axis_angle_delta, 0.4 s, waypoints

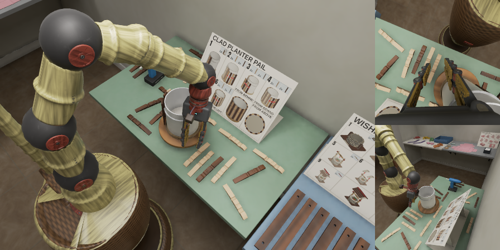R 398 -137 133, -28 -12 -95, -42 91 1, 40. Base. Camera 23 -472 1001, 40 38 -83, 69 -72 0

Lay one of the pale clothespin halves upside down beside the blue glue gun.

position: 7.5 -5.0 -7.7; rotation: 0.10 -0.56 -0.82 30.5
base: 0.0 0.0 0.0
